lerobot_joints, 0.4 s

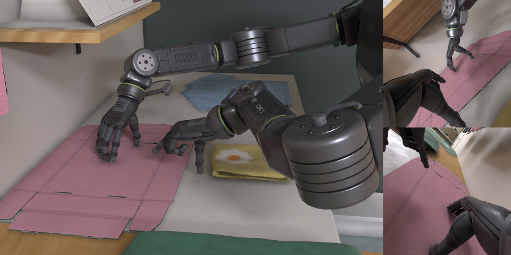R joints 74 7 -72 46 91 -58 -40, 643 35 13, 1 2 -100, 35 94 2, 81, tips 14 -8 102, 18 89 104, 3 89 105, -11 90 102, -24 88 86. L joints 70 53 -90 130 14 -72 84, 503 131 42, 34 -4 -94, -93 11 -34, 61, tips 13 11 103, 12 -89 104, 5 -37 62, -8 -34 55, -18 -33 50. Torso joints 617. Base. Camera 360 925 429, 13 -92 -37, -99 -14 -1
{"right_j1.pos": 74.0, "right_j2.pos": 6.5, "right_j3.pos": -72.4, "right_j4.pos": 45.7, "right_j5.pos": 91.2, "right_j6.pos": -58.3, "right_j7.pos": -39.9, "right_grip.pos": 100, "right_thumb_x.pos": 13.6, "right_thumb_y.pos": -7.5, "right_thumb_z.pos": 102.2, "right_index_x.pos": 17.7, "right_index_y.pos": 89.1, "right_index_z.pos": 104.2, "right_middle_x.pos": 3.3, "right_middle_y.pos": 89.5, "right_middle_z.pos": 104.6, "right_ring_x.pos": -10.5, "right_ring_y.pos": 90.0, "right_ring_z.pos": 102.2, "right_little_x.pos": -23.7, "right_little_y.pos": 87.9, "right_little_z.pos": 85.7, "left_j1.pos": 70.4, "left_j2.pos": 53.1, "left_j3.pos": -90.2, "left_j4.pos": 130.5, "left_j5.pos": 13.7, "left_j6.pos": -72.1, "left_j7.pos": 83.5, "left_grip.pos": 76, "left_thumb_x.pos": 12.9, "left_thumb_y.pos": 10.6, "left_thumb_z.pos": 103.0, "left_index_x.pos": 12.5, "left_index_y.pos": -89.1, "left_index_z.pos": 103.7, "left_middle_x.pos": 5.2, "left_middle_y.pos": -36.7, "left_middle_z.pos": 62.5, "left_ring_x.pos": -8.0, "left_ring_y.pos": -33.7, "left_ring_z.pos": 55.4, "left_little_x.pos": -17.9, "left_little_y.pos": -32.9, "left_little_z.pos": 50.0, "t1.pos": 616.7, "forward.pos": 0.0, "left.pos": 0.0, "turn_left.pos": 0.0}

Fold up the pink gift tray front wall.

{"right_j1.pos": 73.8, "right_j2.pos": 6.2, "right_j3.pos": -72.5, "right_j4.pos": 44.8, "right_j5.pos": 91.3, "right_j6.pos": -58.5, "right_j7.pos": -40.4, "right_grip.pos": 100, "right_thumb_x.pos": 12.8, "right_thumb_y.pos": -6.9, "right_thumb_z.pos": 102.5, "right_index_x.pos": 17.8, "right_index_y.pos": 89.0, "right_index_z.pos": 104.3, "right_middle_x.pos": 3.3, "right_middle_y.pos": 87.4, "right_middle_z.pos": 105.7, "right_ring_x.pos": -10.6, "right_ring_y.pos": 89.9, "right_ring_z.pos": 102.2, "right_little_x.pos": -23.7, "right_little_y.pos": 87.8, "right_little_z.pos": 85.8, "left_j1.pos": 69.3, "left_j2.pos": 59.7, "left_j3.pos": -91.0, "left_j4.pos": 134.4, "left_j5.pos": 12.7, "left_j6.pos": -65.6, "left_j7.pos": 80.9, "left_grip.pos": 75, "left_thumb_x.pos": 12.9, "left_thumb_y.pos": 10.4, "left_thumb_z.pos": 103.0, "left_index_x.pos": 12.4, "left_index_y.pos": -88.7, "left_index_z.pos": 103.8, "left_middle_x.pos": 4.9, "left_middle_y.pos": -36.6, "left_middle_z.pos": 62.8, "left_ring_x.pos": -8.9, "left_ring_y.pos": -33.7, "left_ring_z.pos": 55.5, "left_little_x.pos": -17.3, "left_little_y.pos": -32.9, "left_little_z.pos": 50.3, "t1.pos": 616.4, "forward.pos": 0.0, "left.pos": 0.0, "turn_left.pos": 0.0}
